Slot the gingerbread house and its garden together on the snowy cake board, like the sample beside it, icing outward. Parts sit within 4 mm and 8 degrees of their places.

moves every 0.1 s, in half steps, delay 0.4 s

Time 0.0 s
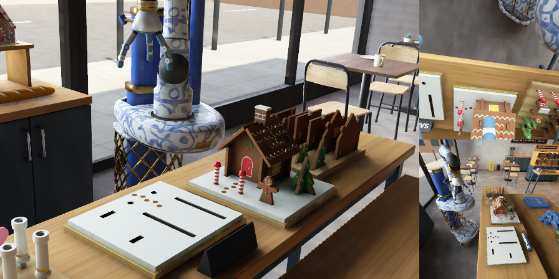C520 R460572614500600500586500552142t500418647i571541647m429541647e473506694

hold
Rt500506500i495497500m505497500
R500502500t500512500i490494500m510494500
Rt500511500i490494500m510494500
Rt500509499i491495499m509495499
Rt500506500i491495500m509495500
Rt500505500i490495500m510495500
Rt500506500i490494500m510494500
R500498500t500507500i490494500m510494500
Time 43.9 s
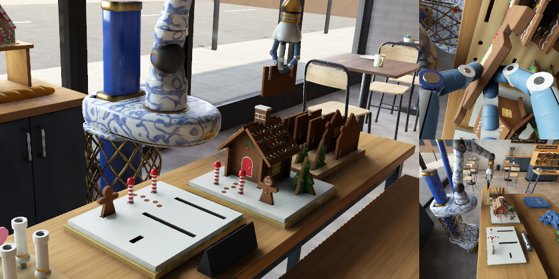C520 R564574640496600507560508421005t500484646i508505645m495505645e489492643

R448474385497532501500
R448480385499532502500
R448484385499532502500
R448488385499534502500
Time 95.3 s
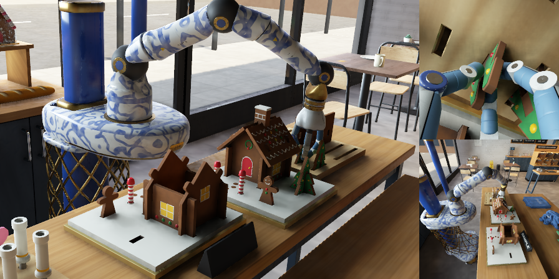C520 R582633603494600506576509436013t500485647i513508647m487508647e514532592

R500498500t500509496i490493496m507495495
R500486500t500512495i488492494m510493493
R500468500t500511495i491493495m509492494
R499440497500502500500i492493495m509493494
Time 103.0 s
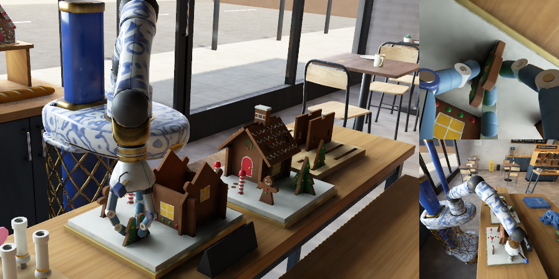C520 R473631475505599491420510559024t500479647i517510646m483510646e463529552

R553412552502476501500
R569426568502466501500
R576442578503454499500
R579454577503446499500
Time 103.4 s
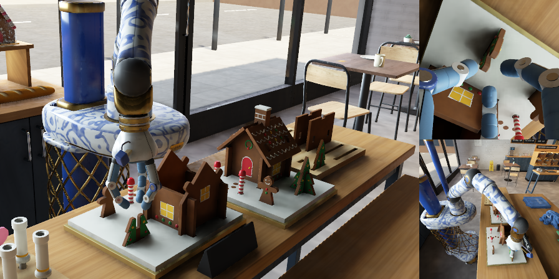C520 R475613477506599490419510558029t500477647i519511646m480512646e462521558

R578464574504442502500
R576472574504438502500
R573478570503438499500
R570482571503438499500
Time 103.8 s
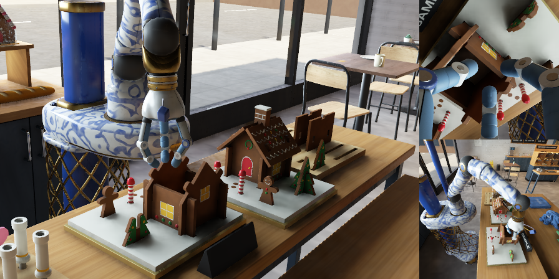C520 R489597491508599493407510535029t500477647i519512646m480512646e464509570

R573484570502438501500
R573486570502438501500
R573490570502438501500
R571490569502438501500e512500508
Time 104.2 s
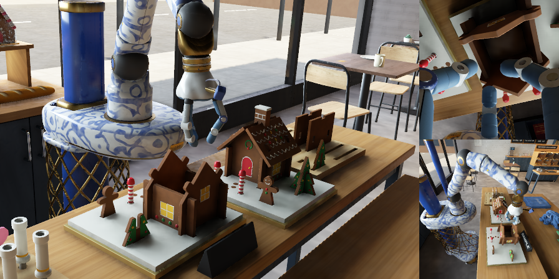C520 R506590507509600498401509490029t500477647i519512646m480512646e466504579

R572490572502438501500
R570492571503438499500
R573494570503438499500
R573496570502440501500
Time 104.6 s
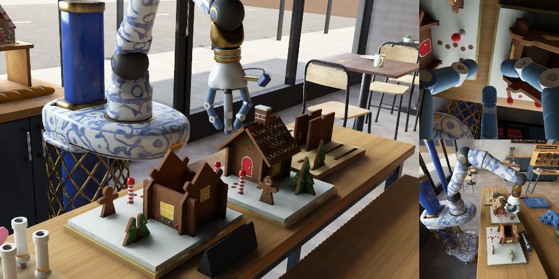C520 R522587523508600502416508446029t500477647i519512646m480512646e469502583

R573498570502438501500
R573500570500438500500
R571502569500440500500
R572502572500440500500
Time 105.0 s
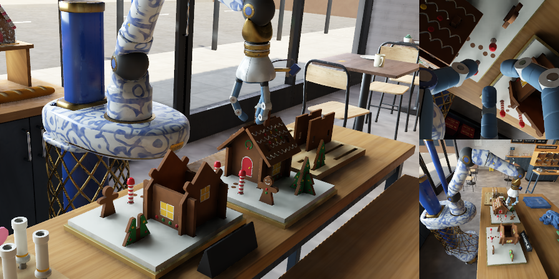C520 R538585538505600506451508413029t500477647i519512646m480512646e473503585

R572506572502438501500
R574508573503438499500
R578514574501440498500e558542503
R579520577498442499500
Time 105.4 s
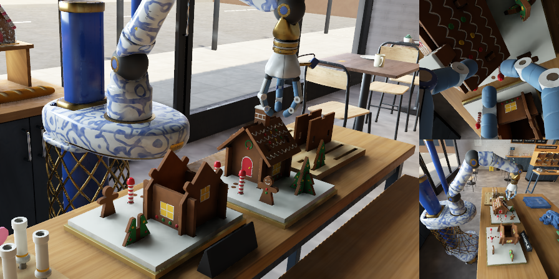C520 R554585554501600508497508400029t500477647i519512646m480512646e482507585

R581530581500446500500
R582542583501454498500
R572560572501466498500
R556568555501476498500
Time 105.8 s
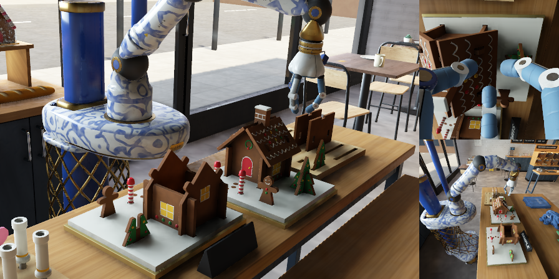C520 R571587570497600508543509410029t500477647i519512646m480512646e495514586

R538570536499486497500
R520562518499494497500
R507546508
R502528501
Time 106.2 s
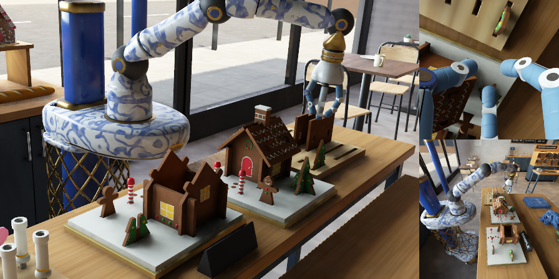C520 R588597588494600506571509430029t500477647i519512646m480512646e511528592

R500512500
R500502500500500500500
hold
hold
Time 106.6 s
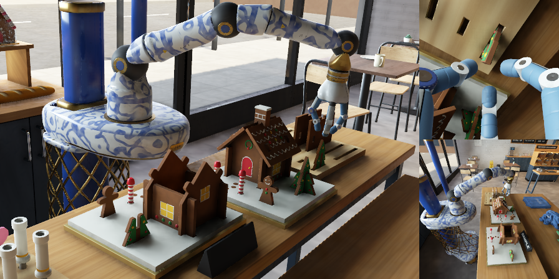C520 R594610593494600506576508436029t500477647i519512646m480512646e517536594

R498516499
R498534499501498498500t500503500i498499500m502498500
R500544500t500503499i497498499m503498499
R500544500t500506498i493496497m507495497
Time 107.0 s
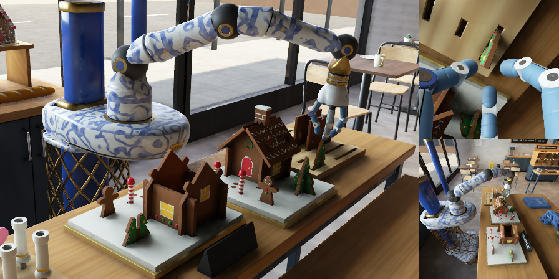C520 R594612593494600506576508436029t500477647i519512646m480512646e517537594

R498536499t500504500i497498500m503498500
R498522499t500503501i498499501m502499501
R498510499t500502501i499499502m501500502
R500502500t500504500i498498501m503499501
